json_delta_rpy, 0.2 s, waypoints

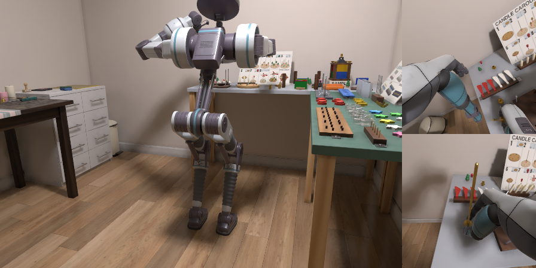R 627 264 847, 14 40 -91, 94 -34 0, 8, tips 21 37 153, 24 76 155, 9 54 81. L 709 285 1093, 0 0 -100, -100 0 0, 119, tips 22 14 152, 30 -130 154, 6 -130 154. Base. Camera -1533 -490 1032, 91 33 -26, 33 -94 -2

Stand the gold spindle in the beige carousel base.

{"right": {"position": {"x": -0.3, "y": -0.1, "z": 0.2}, "grip": 0.00, "thumb": {"thumb_x": 1.6, "thumb_y": 15.8, "thumb_z": -4.9}, "index": {"index_x": 2.0, "index_y": -15.7, "index_z": -4.9}, "middle": {"middle_x": 0.0, "middle_y": 0.6, "middle_z": -2.0}}, "left": {"position": {"x": 0.0, "y": 0.1, "z": 0.1}}, "base": {"forward": 0.1, "left": 0.0, "turn_left": 0.0}}
